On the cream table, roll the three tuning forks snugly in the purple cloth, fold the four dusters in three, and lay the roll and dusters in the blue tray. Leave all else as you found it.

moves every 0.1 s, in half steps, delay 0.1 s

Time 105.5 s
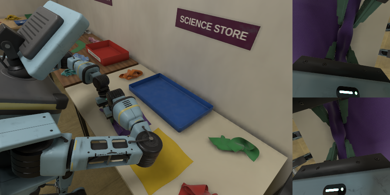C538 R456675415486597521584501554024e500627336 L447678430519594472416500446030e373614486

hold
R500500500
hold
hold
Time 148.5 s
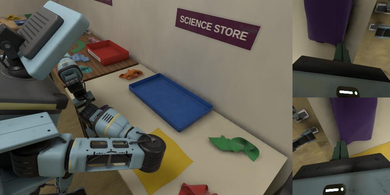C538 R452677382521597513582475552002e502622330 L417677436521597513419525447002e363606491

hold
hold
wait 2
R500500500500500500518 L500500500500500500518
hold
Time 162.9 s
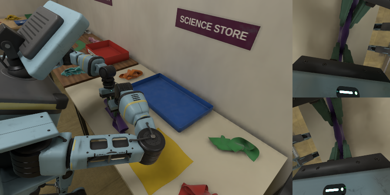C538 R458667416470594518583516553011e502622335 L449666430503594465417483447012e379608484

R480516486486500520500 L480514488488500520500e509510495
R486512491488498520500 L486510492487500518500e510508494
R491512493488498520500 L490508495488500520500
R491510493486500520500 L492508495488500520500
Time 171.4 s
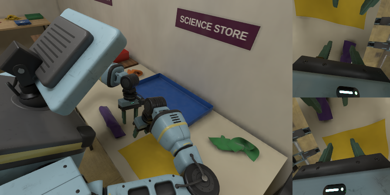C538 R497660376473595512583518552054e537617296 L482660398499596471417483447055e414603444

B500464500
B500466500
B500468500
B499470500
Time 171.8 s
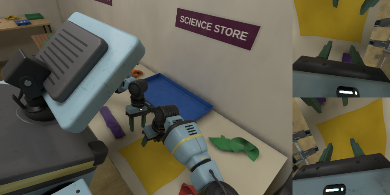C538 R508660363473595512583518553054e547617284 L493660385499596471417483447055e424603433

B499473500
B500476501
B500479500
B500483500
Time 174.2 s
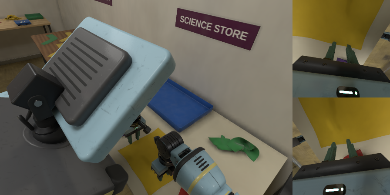C538 R520673333500600500580500559032e558618266 L485672379500600499420500440032e425602425

hold
hold
R500506500 L501508502
R501514497 L501516502
R503520497 L501520502
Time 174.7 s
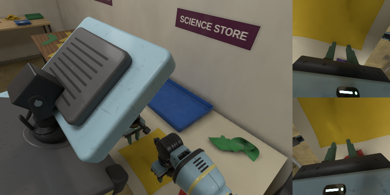C538 R520674333500600500580500559032e558619266 L485674380500600499420500440032e425603425

R503520497 L501520504
R501518497 L501518504502500499500
R501516497 L501516502
hold
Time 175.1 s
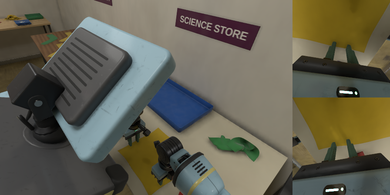C538 R520678332500600500580500559032e558621265 L485678380500600500420500440032e425605425

hold
L501500502
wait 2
R500502500 L500502500
R500506500 L500504500
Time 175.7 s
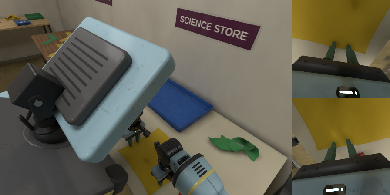C538 R520678332500600500580500559032e558621265 L485679381500600500420500440032e425606425

R500508500 L500506500
R500506500 L500506500
R500506500 L500506500
R500506500 L500508500
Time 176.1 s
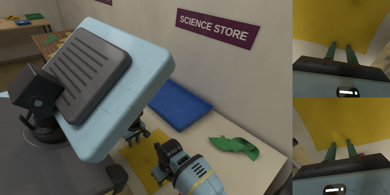C538 R520680332500600500580500559032e557622265 L485679381500600500420500440032e425606425

R500508500
R500508500500500500495 L500506500498500501495
R503508501 L501506502
R503508503500500500495 L503506503500500500494
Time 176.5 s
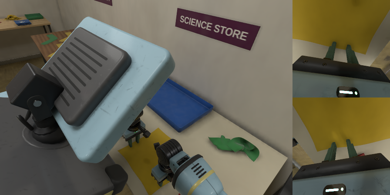C538 R520680332500600500580500559027e557622265 L486679381500600500420500440027e425606425

R505506502 L503506503500500500496
R505506502500500500495 L506506504500500500494
R506506504
R506506504500500500496 L504506505501500502494
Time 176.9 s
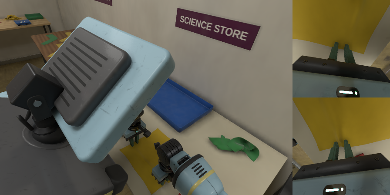C538 R521680332500600500580500559018e557622265 L486679381500600500420500440019e425606425

R506506504 L504506505
R506506504500500500496 L504504505500500500496
R506506504 L504506505
R505506502500500500497 L504506505500500500497
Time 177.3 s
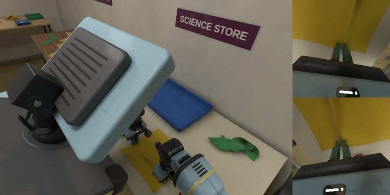C538 R522680333500600500580500559010e557622265 L487679382500600500420500440010e426606425

R507506502 L506506504
R508506503500500500497 L506506504500500500497
R506506504 L504504505
R506506504 L504506505
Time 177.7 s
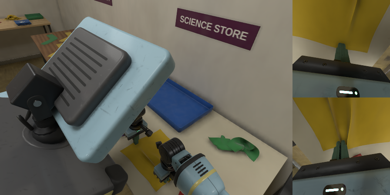C538 R523680333500600500580500560002e557622265 L488679382500600500420500440000e426606424

hold
hold
R502506499500500500504
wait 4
R503496501 L501496504
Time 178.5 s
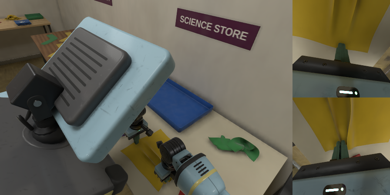C538 R523680334500600500580500560002e557622265 L488679383500600500420500440000e426607424

R503486503 L503486503
R506476504499500498500 L506476504
R506470504 L507470506
R508468505 L507468508
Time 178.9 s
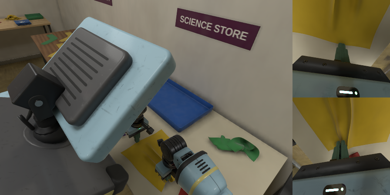C538 R524675334501600500580500559002e558619266 L489675383500600500420500441000e426604425

R510470509 L510470509
R515470511 L517470511
R521468516 L520470514
R524472517 L522472517
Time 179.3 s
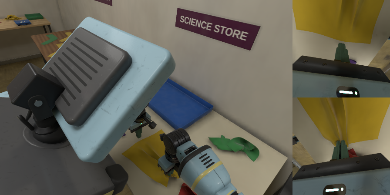C538 R527668337500600500580500560002e558616267 L493668386500600500420500440000e427601424

R524478517 L524476519
R524482519497500503500 L526482518498500505500
R526486518494500507500 L526488518495500508500
R526492518492500512500 L524492519492500512500
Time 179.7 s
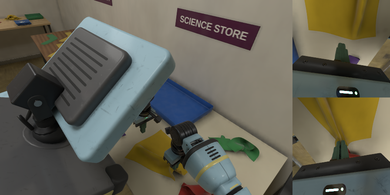C538 R533664341498600498580503560002e558614269 L498664390497600498420496440000e430600423

R524494519491500514500 L524494517491500514500e528494485
R521494516488500513500 L521494516491500514500e528496485
R515496511492500512500 L518496513492500512500
R508500505494500507500 L509500507
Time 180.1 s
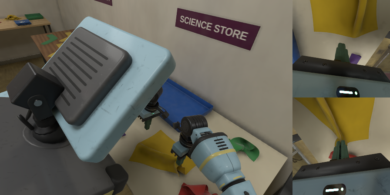C538 R537663344487599490579516559002e557614274 L502663393487599490421483441000e436600420

hold
R498500501500500500500 L499500498500500500500
hold
hold
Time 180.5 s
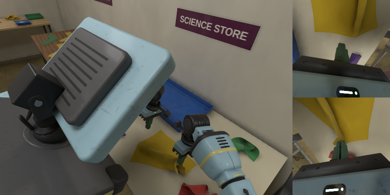C538 R537663344487599490579517559002e557614275 L502663393486598490421483441000e437600420

hold
hold
L490504485503494497513
L481508469504486494525
L473510459506482493500
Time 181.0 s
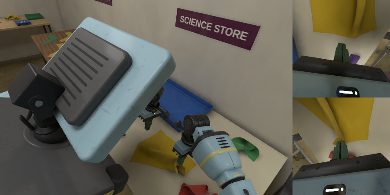C538 R537663344486599490579517559002e557614274 L501664390489599491423485437015e435600420

L472514455507482491523
L475518456507482491500
L476522460508484493506e496500501
L480524465506486493500
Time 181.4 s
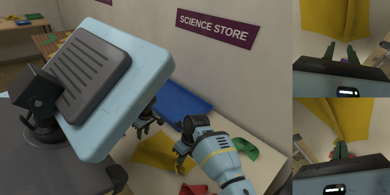C538 R537663344487599490579517559002e557614274 L495667381496600496432494427044e432601422

L487526471504488494500
L489534476503490497500
L490540480504492499500
L492538486502494499500
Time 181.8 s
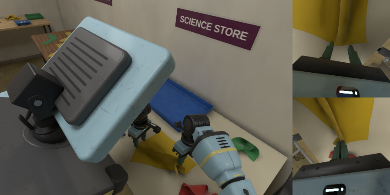C538 R537663344487599489579517559002e557614274 L492676375499600499438499421044e433604421

L496530489502496499500
L498518494
L499506498499498498500
hold
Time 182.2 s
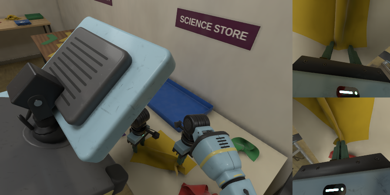C538 R537663344487599490579517559002e557613274 L492679374500600500440500420044e434606421

L500500500500500500500
hold
hold
hold
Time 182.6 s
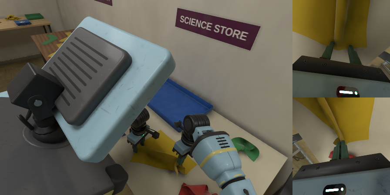C538 R537663344487599490579517559002e557613274 L492679374500600500440500420044e434606421

hold
L500502500
L500504500
L500508500
L500508500
L500508500
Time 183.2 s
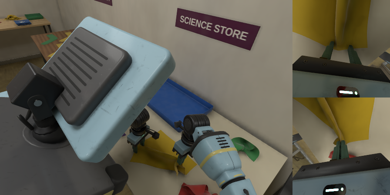C538 R537663344487599490579517559002e557613274 L492679374500600500440500420044e434607421

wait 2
L500508500498500501495
L501508502
L501506502500500500494
L501506504
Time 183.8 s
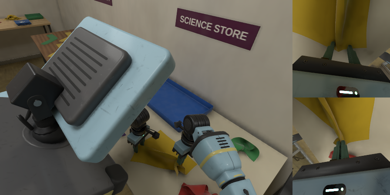C538 R537663344487599490579517559002e557614274 L492679374500600500440500420034e434607421

L501506504498500501495
L501508504
L501508504501500502495
L502508506
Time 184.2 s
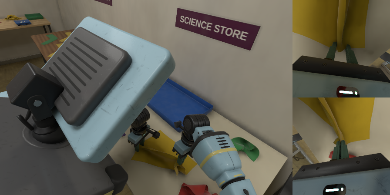C538 R537663344487599490579517559002e557613274 L493679375500600500440500420024e434607421

L501506504500500500495
L502506506
L501508504498500501495
L502508506
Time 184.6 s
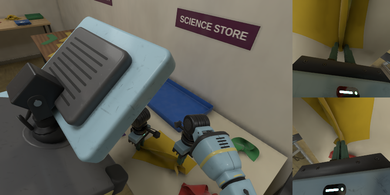C538 R537663344487599490579517559002e557613274 L493679375500600500439500420014e434607421

L501506504500500500496
L501508504
L501508504501500502497
L502506506
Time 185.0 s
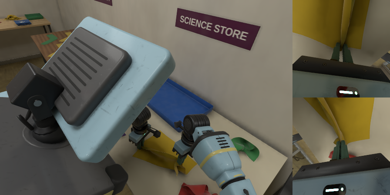C538 R537663344487599490579517559002e557613274 L494679376500600500439500420006e434607421

L501508504500500500497
L502508506
hold
L501506504
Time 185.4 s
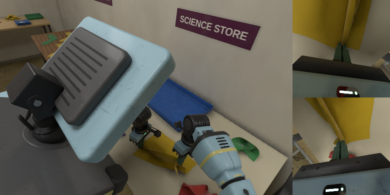C538 R537663344487599490579517559002e557613274 L495679377500600500439500420002e434607421

hold
L501508502500500500504
hold
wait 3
R502500499 L500498504499502503500
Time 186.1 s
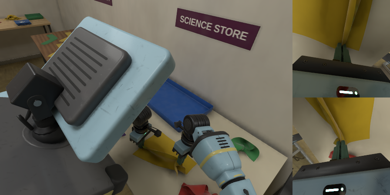C538 R537663344487599490579517559002e557613274 L495679377500600500439500420003e434607421

R503500497 L500486506499506503500
R503498497 L504476509499508503500
R500498496 L505470509499510503500
R500498496 L507468512497512503500
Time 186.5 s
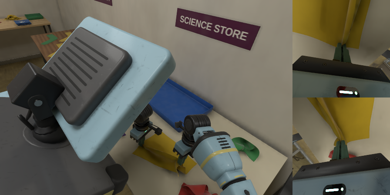C538 R538663343487599490579517559002e557613274 L495675379498600499435498424003e433605421

R503498497 L509472512497512503500
R503498497 L512476515496510506500
R503498497 L515476518494510507500
R503500497 L519476521492512507500
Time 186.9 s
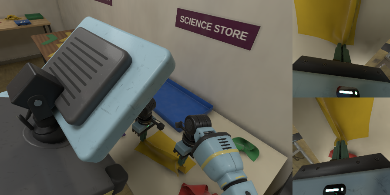C538 R538662343487599490579517559002e557613273 L498669382494600495429493430003e434603421

R504500499498498501500 L521478522494512507500
R504500499 L521480522494512507500
R504498499500498500500 L521482520494512507500
R504498499 L518488519496508506500
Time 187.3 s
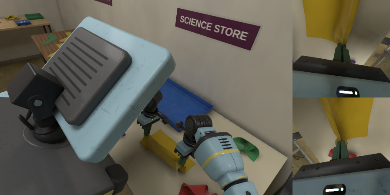C538 R539662342486598489578518560002e557613273 L502665386488599491424485437003e437602419

R504500499500498500500 L514490514498506505500
L507494508499504503500
hold
hold
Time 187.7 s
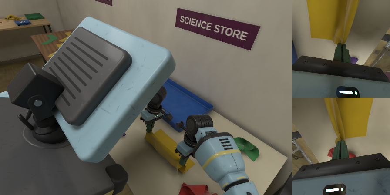C538 R539662342486598489578517560002e557613273 L504663388486598490422483439003e439602418

hold
hold
hold
hold
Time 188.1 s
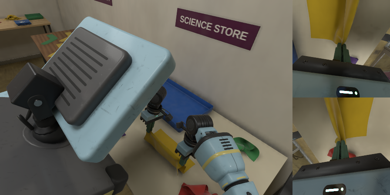C538 R539662342486598489578517560002e557613273 L504663388486599490422483439003e439602418

hold
hold
hold
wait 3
R505502502499502503500 L507502506499502503500
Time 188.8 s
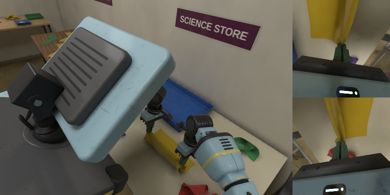C538 R539662342486598489578517560002e557613273 L504663388486599490422483439003e439602418

R511504506498504505500 L516504513497504503500
R515506511496504506500 L522506517496504506500
R518508514496504506500 L524508519496504506500e526502484
R519512516495504504500e495498521 L526510518496504506500e528502478
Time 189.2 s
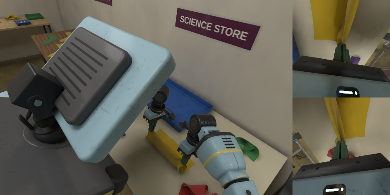C538 R542663345482597487579522558002e557614275 L508665391482598487421478442003e443603415

R521512516494504507500 L527510520496506506500
R522512517494504507500 L525512520496504506500
R522522517494502507500 L524518519494502507500
R522524517496500506500 L524520519494500507500
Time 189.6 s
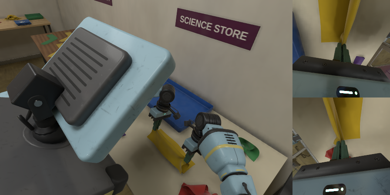C538 R547667348476596484579529555002e555614281 L513668395477596483421471445003e450606410

R523526515496500506500 L524524519497500508500
R520526514496500506500 L522524517498500507500
R518526513496500506500 L518524514498502505500
R515526511495500504500 L516522513498500505500
